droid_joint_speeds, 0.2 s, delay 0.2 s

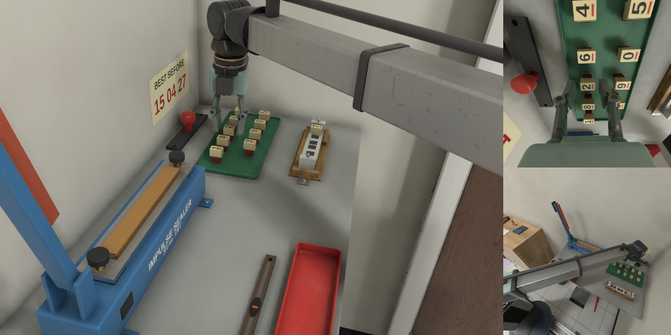R joints -49 88 245 245 0 -88 47, 669 719 891, 0 0 -100, 3 -100 0, 40. Torso joints 662. Base. Camera -166 467 1345, 82 19 -54, 26 -97 4

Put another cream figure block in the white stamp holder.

[0.00, 0.00, 0.000, 0.000, 0.00, 0.00, 0.00, 0.79, 0.000, 0.000, 0.000, 0.00]
